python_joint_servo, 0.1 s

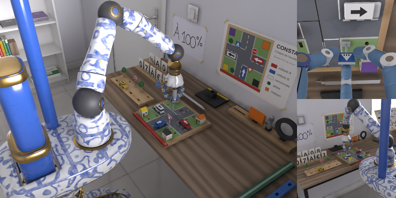R joints -45 38 -50 109 40 49 -84, 501 59 81, 3 1 -100, 51 86 3, 26, tips 0 -21 147, 18 10 146, -19 10 147. Torso joints 486. Base. Camera -178 -778 827, 44 69 -57, 84 -54 0
arm.servo_j([-0.794, 0.667, -0.869, 1.908, 0.694, 0.859, -1.467])
arm.gripper.move(0.026)
arm.move_thumb(0.000, -0.021, 0.147)
arm.move_index(0.018, 0.010, 0.146)
arm.move_middle(-0.019, 0.010, 0.147)
torso.move(0.486)
base.move(0.000, 0.000, 0.000)

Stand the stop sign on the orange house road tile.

arm.servo_j([-0.857, 0.626, -0.902, 1.895, 0.644, 0.901, -1.392])
arm.gripper.move(0.042)
arm.move_thumb(0.000, -0.029, 0.147)
arm.move_index(0.026, 0.014, 0.146)
arm.move_middle(-0.025, 0.015, 0.147)
